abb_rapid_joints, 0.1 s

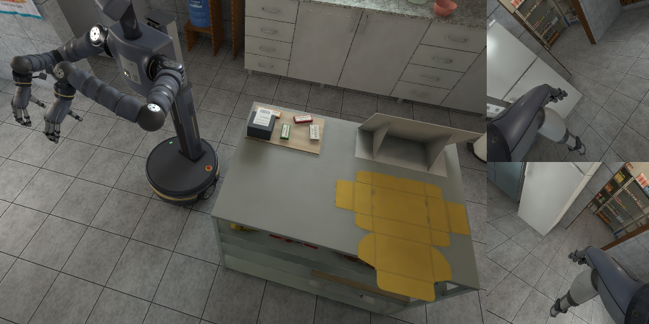R joints 47 51 -29 117 62 -87 19, 518 -241 1031, 0 0 -100, 91 42 0, 96, tips 15 -12 123, 21 106 124, 4 106 125, -13 107 122, -28 104 102. L joints 106 38 -75 112 75 -97 70, 510 115 1183, 0 0 -100, -100 0 0, 96, tips 15 12 123, 21 -106 124, 4 -106 125, -13 -107 122, -28 -104 102. Torso joints 698. Base. Camera 675 1072 2002, -45 -34 -83, -61 79 1
T_ROB_R: MoveAbsJ [46.7,51.4,-28.9,116.7,62.2,-87.4,18.7], vmax, fine, tool0;
T_ROB_R: g_MoveTo 96.0;
T_ROB_R: Set_thumb [14.9,-12.0,123.1];
T_ROB_R: Set_index [21.1,105.6,124.2];
T_ROB_R: Set_middle [3.9,106.3,125.3];
T_ROB_R: Set_ring [-12.5,106.7,121.6];
T_ROB_R: Set_little [-28.1,104.4,102.2];
T_ROB_L: MoveAbsJ [105.6,38.5,-75.3,111.5,74.9,-96.9,70.0], vmax, fine, tool0;
T_ROB_L: g_MoveTo 96.0;
T_ROB_L: Set_thumb [15.1,12.0,123.1];
T_ROB_L: Set_index [21.1,-105.7,124.2];
T_ROB_L: Set_middle [4.0,-106.2,125.3];
T_ROB_L: Set_ring [-12.5,-106.9,121.6];
T_ROB_L: Set_little [-28.1,-104.4,102.2];
Set_torso [698.1];
Set_base [0.0,0.0,0.0];

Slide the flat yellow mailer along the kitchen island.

T_ROB_R: MoveAbsJ [47.2,50.6,-29.5,115.6,61.8,-87.4,18.3], vmax, fine, tool0;
T_ROB_L: MoveAbsJ [105.2,38.4,-75.6,110.7,74.6,-96.4,69.3], vmax, fine, tool0;
Set_base [25.2,0.7,3.3];
